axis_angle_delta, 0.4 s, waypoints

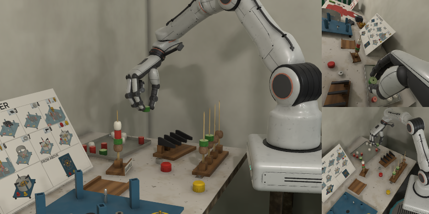R 549 -331 174, -11 17 -98, 80 60 1, 22, tips 21 44 177, 34 87 178, 9 88 178, -14 58 87, -31 57 78. Base. Camera 278 1291 522, 13 -97 -21, -99 -13 0

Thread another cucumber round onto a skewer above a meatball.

position: -8.4 3.4 4.2; rotation: 0.07 0.03 1.00 13.7; gripper: 0.7; thumb: 0.0 0.5 -0.1; index: 0.0 -0.2 -0.1; middle: 0.0 -0.2 0.0; ring: 0.0 0.0 0.1; little: 0.1 0.0 0.1
